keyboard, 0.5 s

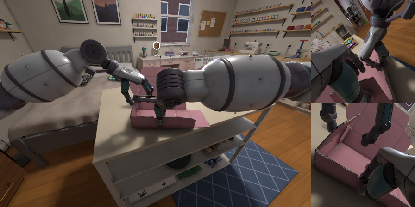R 22 337 383, -1 100 1, 4 -1 100, 0, tips 21 46 153, 30 62 155, 6 64 153. L -77 249 430, 16 99 3, -98 16 -14, 58, tips 22 -18 153, 30 -96 155, 6 -96 155. Base. Head 1 32. Camera 1183, 0 53 85, 100 0 0

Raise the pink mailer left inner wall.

R> r11 w2 i1 L> x5 thumb 0 -2 -1
